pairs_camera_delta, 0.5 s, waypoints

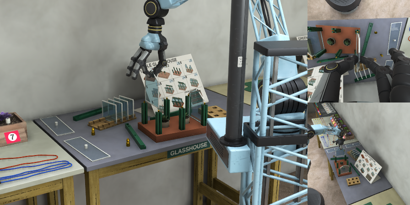R -9 -128 2046, -7 96 27, -89 6 -45, 0, tips 0 -12 175, 30 94 176, 0 9 177, -30 94 176. Base. Camera 792, -1 -95 -31

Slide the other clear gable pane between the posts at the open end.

position x=-3 y=+57 z=+19 rotation rx=-0.1 ry=+0.3 rz=+0.5 thumb thumb_x=+0 thumb_y=+12 thumb_z=-5 index index_x=+0 index_y=+0 index_z=+0 middle middle_x=+0 middle_y=-19 middle_z=-10 ring ring_x=+0 ring_y=+0 ring_z=+0
